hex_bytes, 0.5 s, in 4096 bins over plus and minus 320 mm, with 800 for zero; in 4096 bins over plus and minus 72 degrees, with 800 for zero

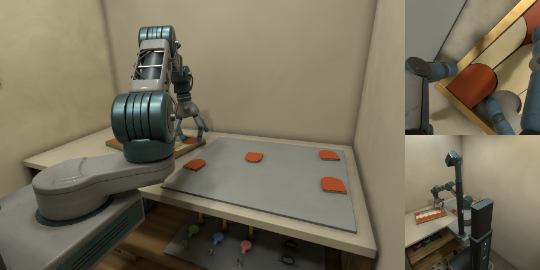R -68 344 960, 9 99 -8, -78 12 61, 67, tips 0 -43 157, 111 0 148, 0 43 157, -111 0 149. Base. Camera 379, -2 33 94, 100 5 0

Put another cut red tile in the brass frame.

8007EA79F80080080093C8008008008378007D48007E87FF7E08007E1800800800
